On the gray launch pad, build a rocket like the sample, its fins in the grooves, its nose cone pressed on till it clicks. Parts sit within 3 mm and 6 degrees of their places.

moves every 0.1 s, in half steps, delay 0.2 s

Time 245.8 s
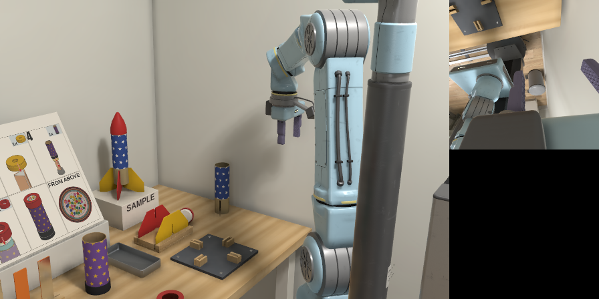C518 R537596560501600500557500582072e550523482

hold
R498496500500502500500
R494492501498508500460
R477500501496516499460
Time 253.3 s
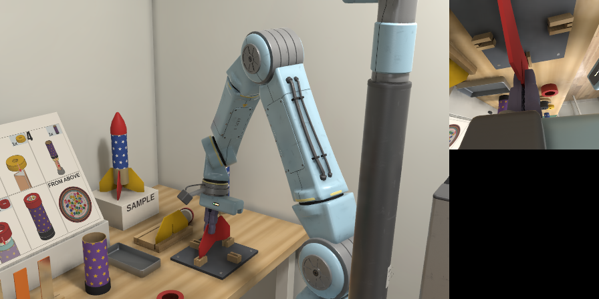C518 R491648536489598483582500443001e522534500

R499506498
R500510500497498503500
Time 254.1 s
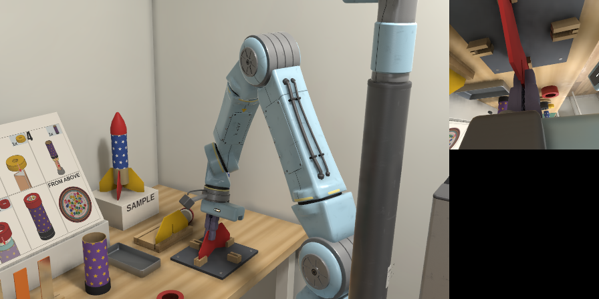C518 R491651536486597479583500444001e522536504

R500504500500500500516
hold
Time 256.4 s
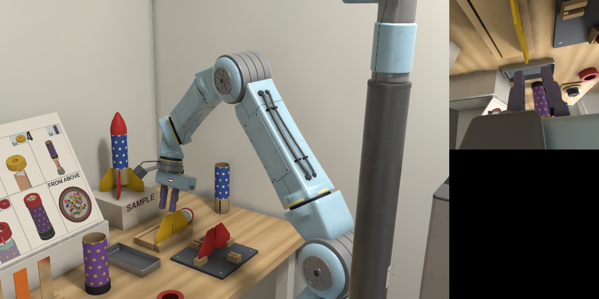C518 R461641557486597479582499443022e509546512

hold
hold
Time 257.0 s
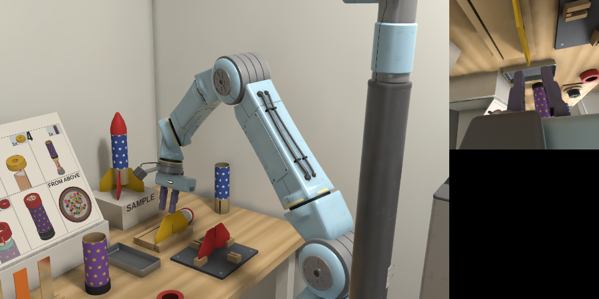C518 R462644557486597479582500443022e508547513

R504536499
R502530499
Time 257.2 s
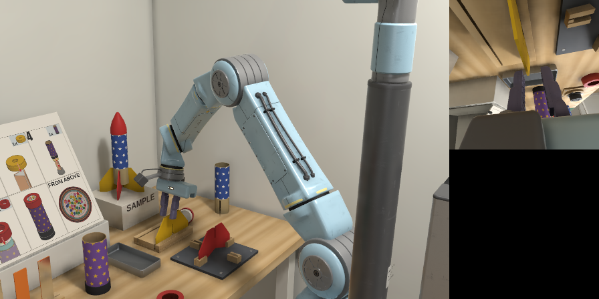C518 R462648557486597479582500443022e507548514

R502516499
hold
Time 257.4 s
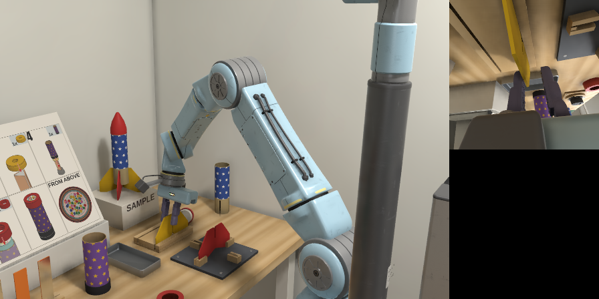C518 R463652557486597479582500443022e507550516

R500500500
R498500500500500500478
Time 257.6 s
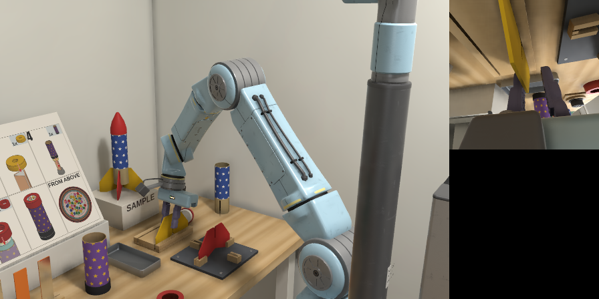C518 R463652557486597479582500443022e507550516

hold
hold
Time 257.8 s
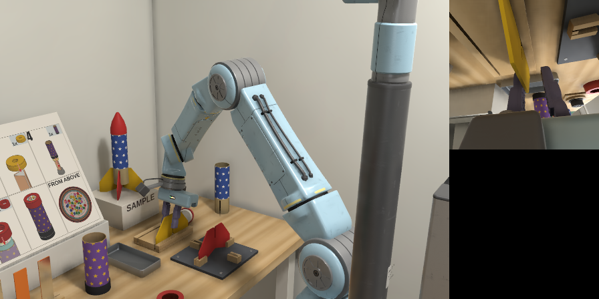C518 R463652557486597479582500443019e507550516

hold
hold
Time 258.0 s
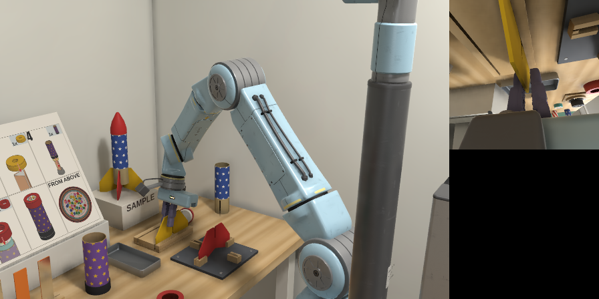C518 R463652557486597479582500443002e507550516

hold
hold
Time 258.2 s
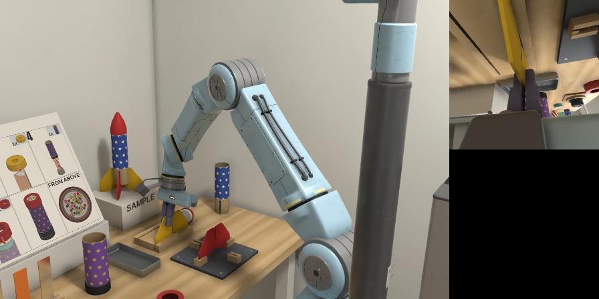C518 R463652557486597479582500443002e507550516

hold
R500484502
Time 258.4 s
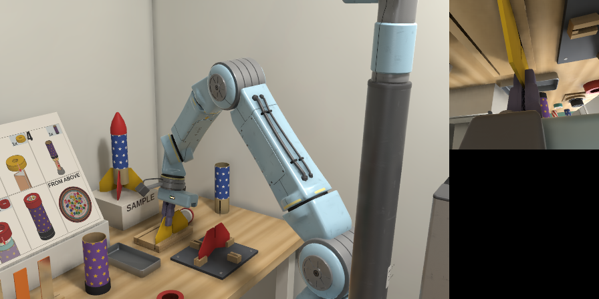C518 R463652557486597479582499443001e507550516

R500462500500498500500
R500432500500486500500
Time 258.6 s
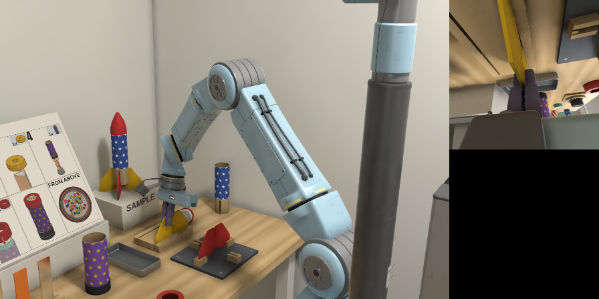C518 R463651557486597479582499443001e507549515

R502414499502474500500
R512422494502468500500
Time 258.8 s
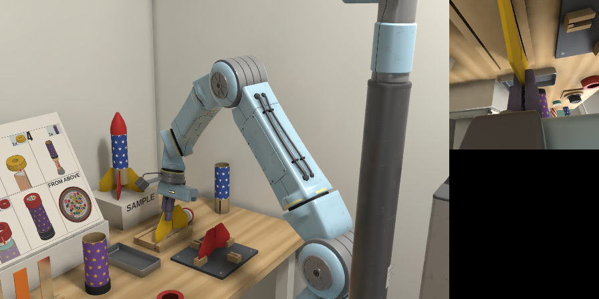C518 R463644557487597478584499446001e509547513

R519444488500464500500
R526472485500464500500
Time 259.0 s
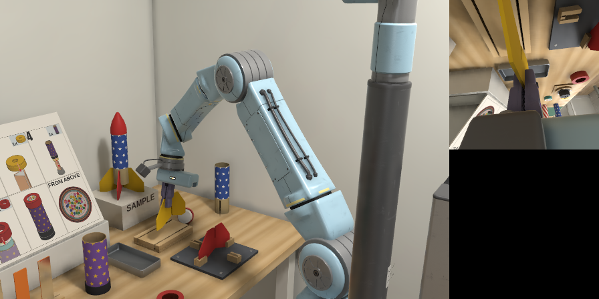C518 R464635556489597478590500457001e512544511

R533488483500464500500
R537496482500462500500
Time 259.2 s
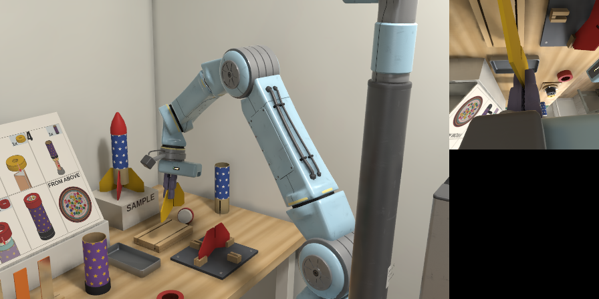C518 R466631555493597477595500470001e514542509

R535498481500464500500
R535498481502464500500
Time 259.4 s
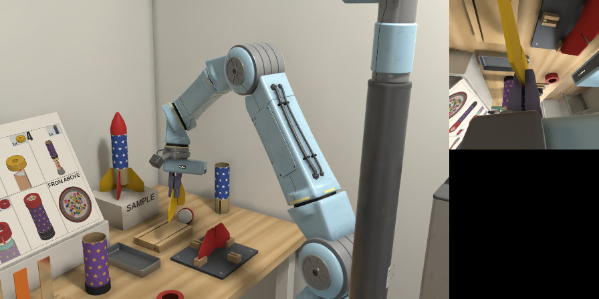C518 R470631553496597476599500484001e516540508

R535496481502462500500
R535496481500464498500
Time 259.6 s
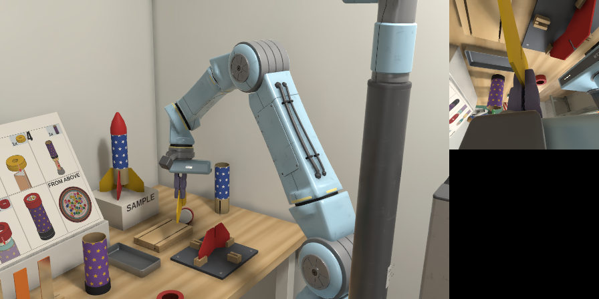C518 R474630550499597476600501498001e519538507

R535496481500464498500
R535496481502462500500
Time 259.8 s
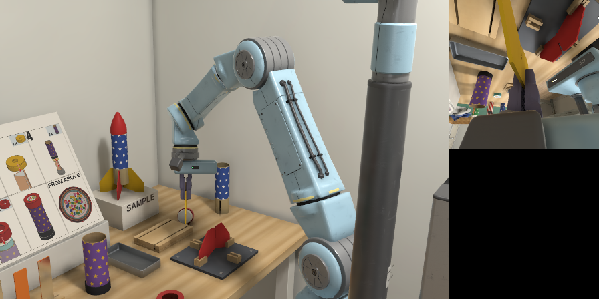C518 R478630548503597476599500512001e520537506

R537496482502462500500
R537496482500464500500
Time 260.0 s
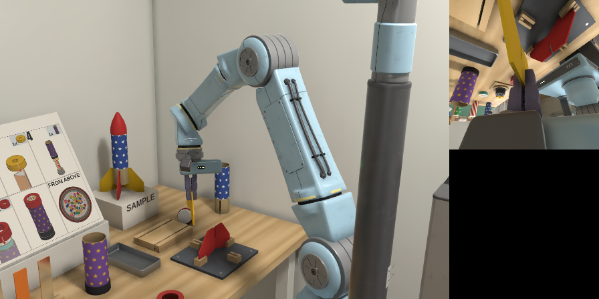C518 R482629546506597477596500526001e523535504

R535496483500464500500
R535496483502464500500
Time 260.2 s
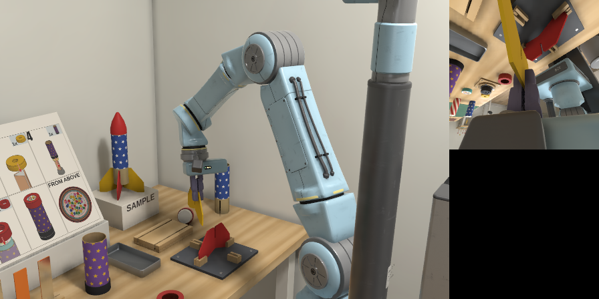C518 R486629544509597478592500540001e525534502

R535498481502464499500
R535496481502464499500
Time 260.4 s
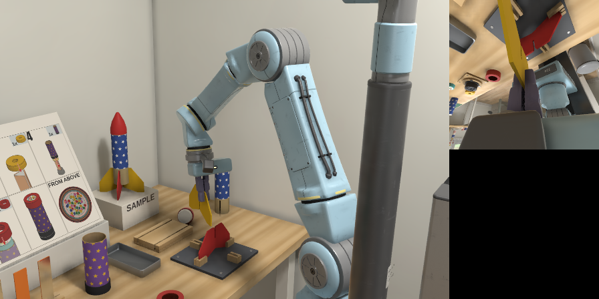C518 R490629542512597480585500552001e527532500

R535498483500464500500
R532502485500464500500
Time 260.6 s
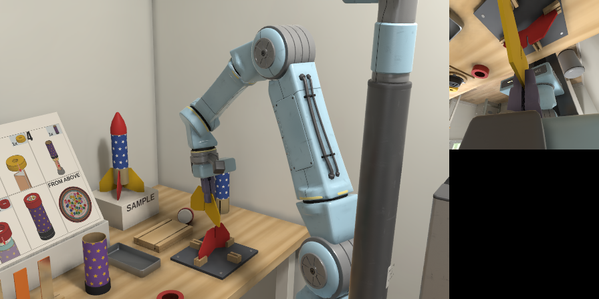C518 R495628540515597483575500566001e529531497

R527510488500466500500
R516518491500476500500
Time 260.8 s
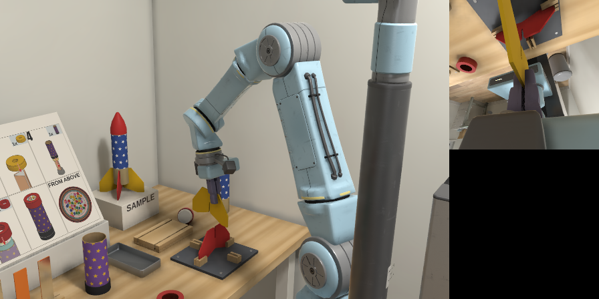C518 R497628539517597485567500574001e531529495

R507526497502484500500
R500518500
